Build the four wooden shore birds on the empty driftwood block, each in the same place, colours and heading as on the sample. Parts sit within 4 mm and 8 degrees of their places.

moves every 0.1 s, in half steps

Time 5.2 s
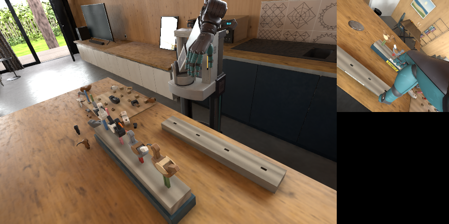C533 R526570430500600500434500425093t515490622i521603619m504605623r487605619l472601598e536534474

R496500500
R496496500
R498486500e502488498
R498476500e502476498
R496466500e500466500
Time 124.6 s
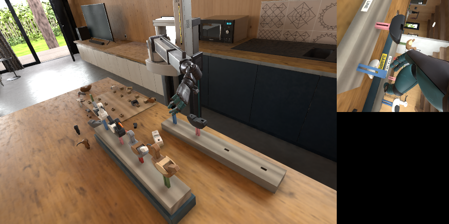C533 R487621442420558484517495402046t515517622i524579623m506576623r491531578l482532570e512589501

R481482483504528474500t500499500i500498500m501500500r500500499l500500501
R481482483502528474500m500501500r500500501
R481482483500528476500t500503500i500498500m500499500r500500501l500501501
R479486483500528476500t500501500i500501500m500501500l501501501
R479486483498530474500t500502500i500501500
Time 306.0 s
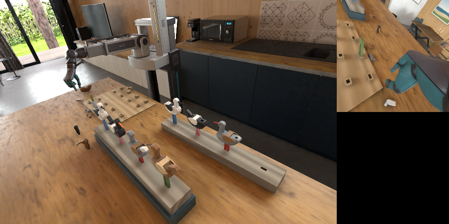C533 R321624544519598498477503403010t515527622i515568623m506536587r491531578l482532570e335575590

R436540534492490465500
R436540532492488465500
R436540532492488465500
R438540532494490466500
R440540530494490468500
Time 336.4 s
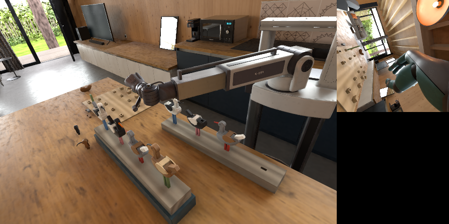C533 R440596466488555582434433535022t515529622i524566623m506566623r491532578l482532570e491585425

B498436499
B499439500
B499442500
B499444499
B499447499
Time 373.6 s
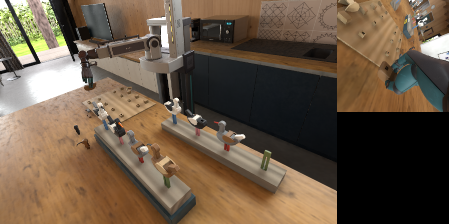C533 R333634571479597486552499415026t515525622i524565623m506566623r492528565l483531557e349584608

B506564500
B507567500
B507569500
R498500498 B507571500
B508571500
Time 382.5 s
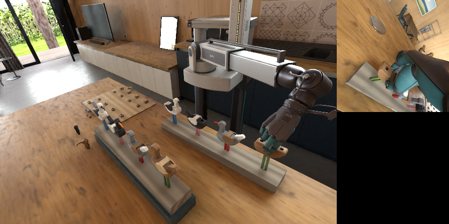C533 R570618363482597519426500432026t515525622i524565623m507566623r492528565l483531557e589570399

R498506500
R496506500
R496506500
hold
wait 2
Rt502510498i499495499m500497499
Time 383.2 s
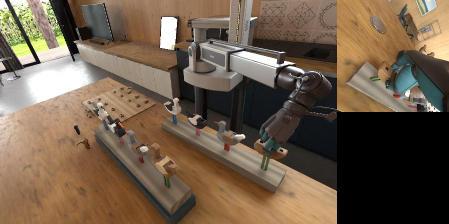C533 R570619363482597519426500432026t515525622i524565623m507566623r492528565l483531557e589571399

Rt501503500i500498500m500499500r500500499l500500501
Rt500499500i500501500m500501500r500500499l500500499
Rr499500500l501500500
Ri500501500m500501500r499500500l501500500
Rt500499500i500501500m500501500r501500500l500500501
Rt500497500i500503500m500503500r501500500
Rt500494500i500509500m500507500r500500503l500500505
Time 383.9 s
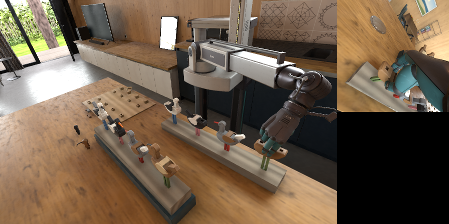C533 R570619363482597519426500432031t515522622i524567624m507568623r493528565l483531556e589571399

Rt500492500i500513500m500510500r499501506l500500505
Rt500491500i500512500m500511500r499501506l499501509
Rt500495500i500507499r500500505l499500505
Rt500499500r500501503l500500505
R498498500i500500499r500501503l500500505
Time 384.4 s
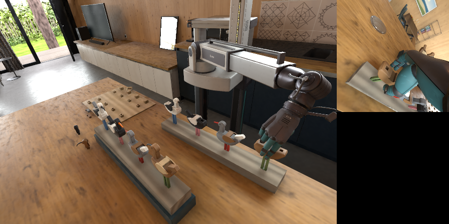C533 R570619363482597519426500432053t515513622i524581623m507581623r492529574l482531565e589571399

R498490500
R496482500r499501503
R496476500l500501502
R496470502500498500500
R487466511500492500500r500501501
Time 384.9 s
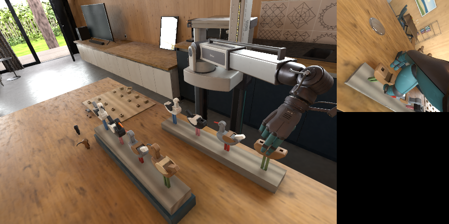C533 R570614363482597519427500432053t515514622i524581623m507582623r491531578l482531569e589567399

R477464521500484500500l500501501
R466470530502476498500
R459478537502468498500
R455480539502466498500
R453480541502466498500
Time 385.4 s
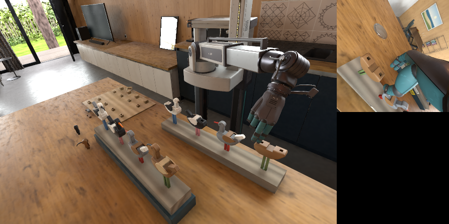C533 R562607371479597516445502416053t515514622i524581623m507582623r491532579l481532570e578560413

R455482541502464498500
R455482539502466498500
R455484539504466498500
R460484535504470498500
R464486530502474500500
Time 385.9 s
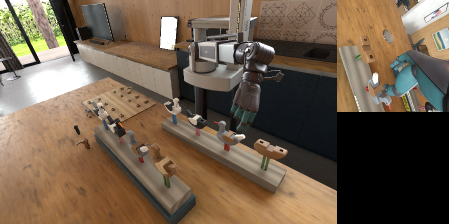C533 R550602382476597511475505403053t515514622i524581623m507582623r491532579l481532570e561556428

R472490524502480500500
R483494513502490498500
hold
R496500500500500500500
hold
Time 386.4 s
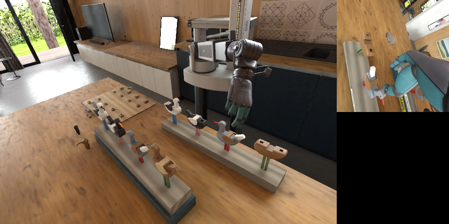C533 R547601385475596509485506401053t515514622i524581623m507582623r491532579l481532570e556555433

hold
B499497500
B497491500
B495485500
B493479500
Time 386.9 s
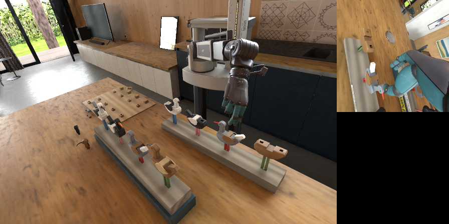C533 R544601389475596509485506401053t515514622i524581623m507582623r491532579l481532570e554555436

B491473501
B489468501
B488462500
B486457500
B484452501
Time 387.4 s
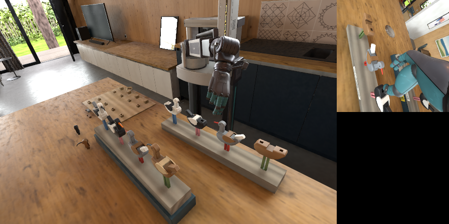C533 R533601408475596509485506401053t515514622i524581623m507582623r491532579l481532570e544555454

B483449501
B482445501
B481443501
B480439501
B480438501
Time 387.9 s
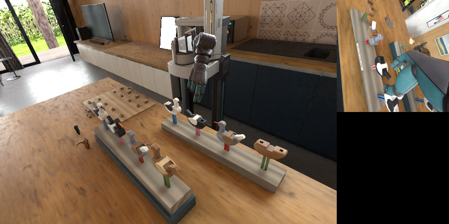C533 R517601436475596509485506401053t515514622i524581623m507582623r491532579l481532570e529555481

B480437501
B479437501
B479437501
B480438501
B480440501
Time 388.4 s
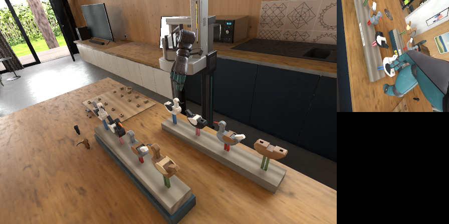C533 R499601468475596509486505401053t515514622i524581623m507582623r491532579l481532570e510555512

B481442500
B482446500
B483448501
B484452501
B486457501
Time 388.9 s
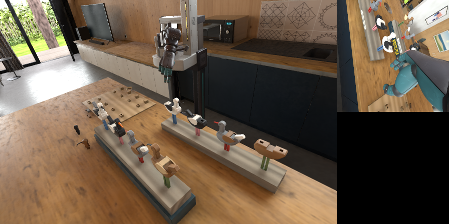C533 R484600494475596509486505401053t515514622i524581623m507582623r491532579l481532570e495555539

B488462501
B489467500
B491473500
B493478500
B495485500
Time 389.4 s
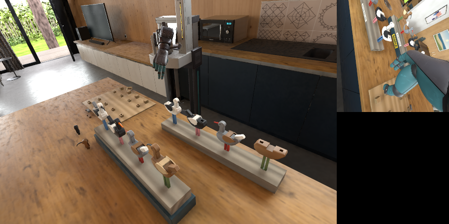C533 R476600508475596509486505401053t515514622i524581623m507582623r491532579l481532570e486555554

B497491500
hold
hold
hold
hold
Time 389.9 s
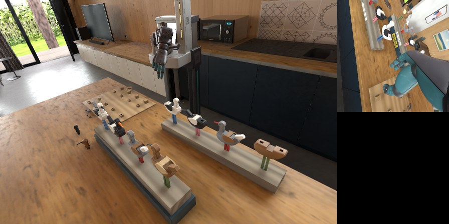C533 R475601509475596509486506401053t515514622i524581623m507582623r491532579l481532570e484555556

hold
R485504511500492500500
R474510522502482500500
R464514532502474500500
R457518537504468500500
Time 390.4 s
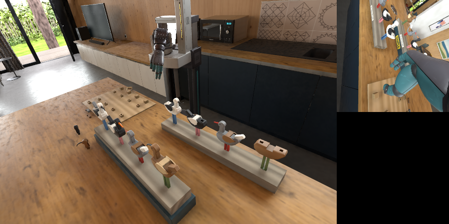C533 R470603514474596506501507400053t515514622i524581623m507582623r491532579l481532570e478557562

R453520541504464498500
R451522543504464498500
R451520539504464500500
R452520535504464500500
R450522527504464500500
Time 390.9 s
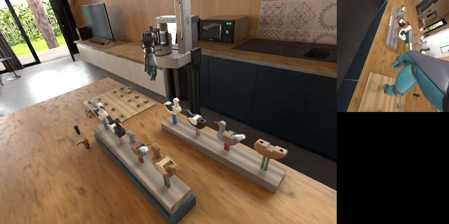C533 R457609524473596500536510407053t515514622i524581623m507582623r491532579l481532570e461561573

R447522521504464502500
R445520520504464502500
R446520525504464500500
R446520530504464500500
R446520534502464502500
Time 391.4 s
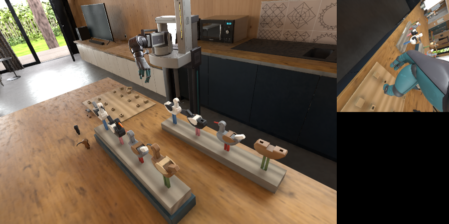C533 R443615531473596493565513425053t515514622i524581623m507582623r491532579l481532570e444565576

R445520538502464502500
R447520541504464502500
R447522543504464502500
R449522547504464504500
R451520549504466504500
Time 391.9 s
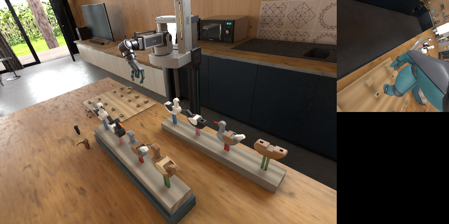C533 R430620543474595484587516452053t515514622i524581623m507582623r491532579l481532570e428570583

R451520551504466502500
R450522553504464504500
R452522553504464504500
R456520553504464504500
R456520553504464504500
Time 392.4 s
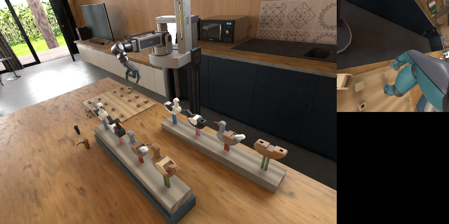C533 R418626557478595477597519485053t515514622i524581623m507582623r491532579l481532570e416574590

R456522555502464504500
R458522555502464504500
R458520553504464504500
R461520552504466504500
R465520546502470504500
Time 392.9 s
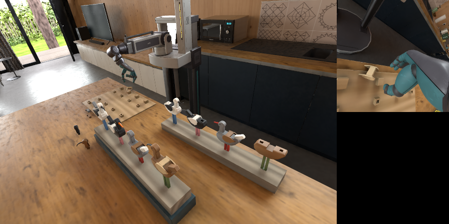C533 R407632572484594470596522518053t515514622i524581623m507582623r491532579l481532570e406578597

R469518538502474504500
R478522525504482502500
R489526513502490502500
R494516506
hold
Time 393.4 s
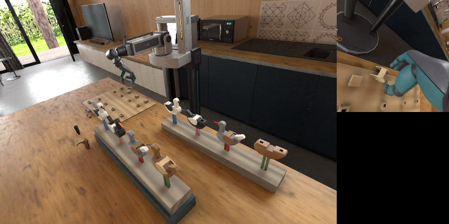C533 R404636577486594469593523529053t515514622i524581623m507582623r491532579l481532570e403582599

hold
hold
R498524500502500498500
R500544502
R500542502502500498500
R498530500
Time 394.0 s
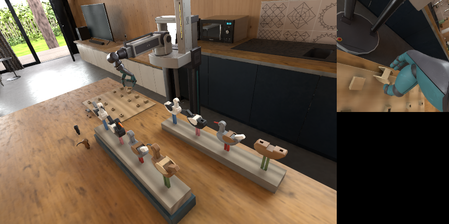C533 R404643577487595470593522529053t515514622i524581623m507582623r491532579l481532570e402588599

R498526500
R498522500
R498512500
hold
hold
Rt500503500i500495501m500496500
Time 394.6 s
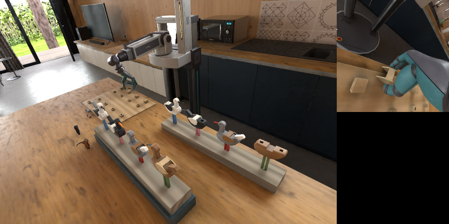C533 R404648577487595471593522529053t515514622i524581623m507582623r491532579l481532570e402591599

Rt500505500i500494501m500494500
Ri500495500
Ri500503500m500494500
Ri500501500m500494500
Rt500501500i500497500m500494500
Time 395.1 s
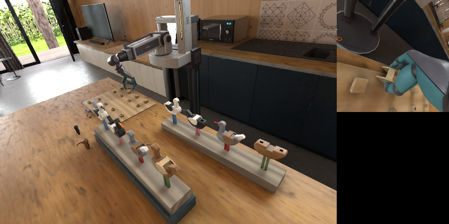C533 R404648577487595471593522529042t515519622i524578624m507574623r491532579l481532570e402591599

Rt500503500i500503500m500494500
Rt500501499i500503499m500499499
Ri500500499
Ri500502499
Ri500499500
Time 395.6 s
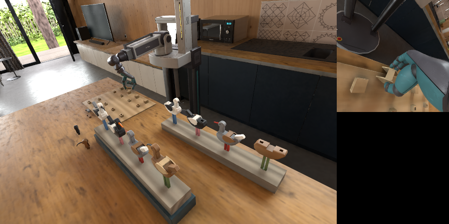C533 R404648577487595471593522529041t515519622i524578623m507571623r491532579l481532570e402591599

Ri500496500m499500500
hold
Rt500500501i500495500
Ri500496500
R498502502i500496500
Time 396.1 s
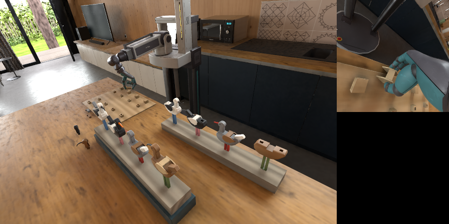C533 R404648577487595471593522529039t515518622i524573623m506572623r491532579l481532570e402591599

Ri500496500
R498500500i500496500
Rt500505499i500501500r500500499
Rt501510498i499499500m500497499r500499497l501500499
R498498500t501514497i499496500m500495499r500499496l502499496
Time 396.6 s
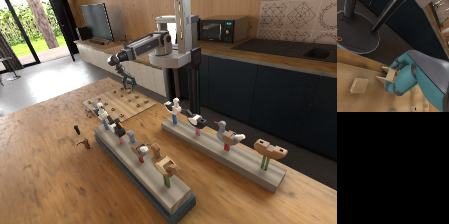C533 R404648577487595471593522529037t515520622i524572623m506571623r491531578l482532570e402591599

R498488500i499494499m500494498r500499496
R498474500i500492499m500493499r500499496l502499496
R498454498500502502500m500493498r500499496l502500496
R497442492502504502500r500499496l501500496
R492446475503514508500t501511498i499494499r500499496l501499496
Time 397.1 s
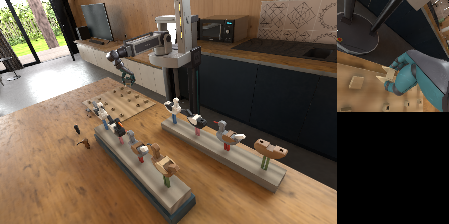C533 R404638576486595471593523528035t515521622i524571623m506571623r492530572l484531563e403583598

R487460457503526514500r500499496l500499496
R485474447503532516500m500495499r500499496
R486482445501534516500r500499496
R490486443499534516500r500500496l501501498
R492488443497534516500t501511498r500500496
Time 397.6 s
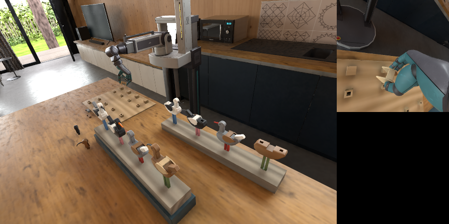C533 R400631563465592481593536502035t515521622i524570623m506571623r492528567l483530558e406576589

R492486439495536514500
R496486440493534514500
R498486438491534511500r500500497
R502488436489534509500
R504488434487536509500
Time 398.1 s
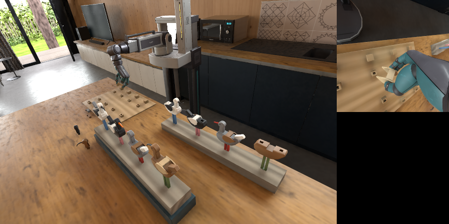C533 R399627547450586491584546470035t515521622i524570623m506571623r492529565l484531556e412572578

R508486434485534509500
R512486433484532507500
R517488431482534503500
R523488431482534501500
R527486430480532501500
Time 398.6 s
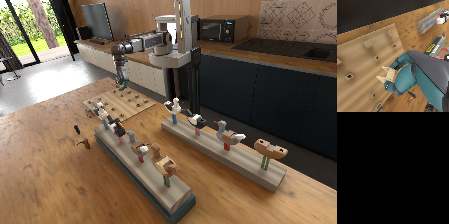C533 R403623528444582497566543438035t515521622i524570623m506571623r492528565l484531556e421571566

R531484430480532499500
R535486432478530497500
R541486431478530495500
R545486431479530491500
R551486431477528488500
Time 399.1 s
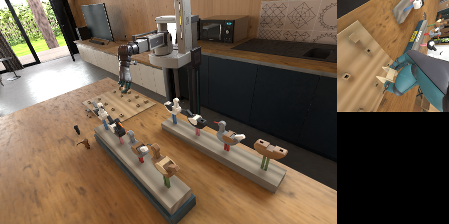C533 R414619509447585499545527415035t515521622i524570623m506571623r492528565l484531556e433570555

R555486433477528488500
R560484436477528486500
R564484438477526482500
R568486442479524481500
R574486443479524481500
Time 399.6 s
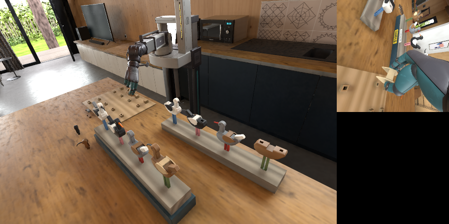C533 R432615491458591494522504403035t515520622i524570623m506571623r492528565l484531556e447569545

R578486445481524479500
R580486449483524477500
R581484453484524475500
R583484457484524475500
R587484460486524475500
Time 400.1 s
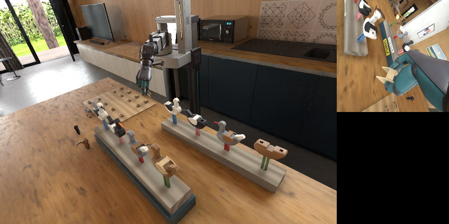C533 R456611477476596487497486401035t515520622i524570623m506571623r492528565l484531556e465568536

R587484464488524473500
R588486466488524473500
R588486470488524473500
R588486474490524473500
R590486478490524473500
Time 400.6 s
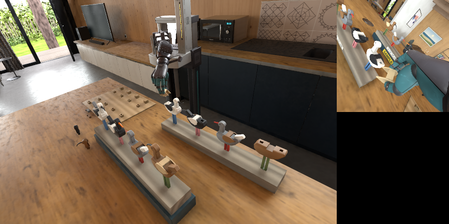C533 R482608467497598480470480407035t515520622i524570623m506571623r492528565l484531556e485566529

R587486482490524473500
R585486484490526473500
R583486485492526473500
R581488487492524473500
R581488491492524475500
